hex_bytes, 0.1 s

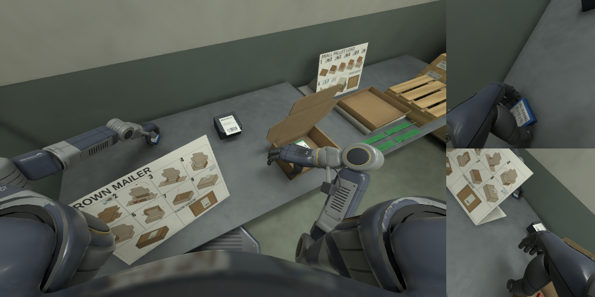R 213 505 238, -9 99 6, -82 -11 57, 66, tips 15 6 124, 22 87 125, 4 87 125, -13 88 122, -27 90 109. L -360 632 464, -7 100 1, -15 0 -99, 50, tips 16 -16 124, 20 -81 125, 4 -81 125, -13 -80 121, -28 -80 109. Base. Head 0 57. Camera 647, 0 84 54, 100 0 0

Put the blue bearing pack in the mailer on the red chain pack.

8008008008008008004FF800800800800800800800800800800800800800800800800800800800800800A13800800800800800800800800800800800800800800800800800800800800
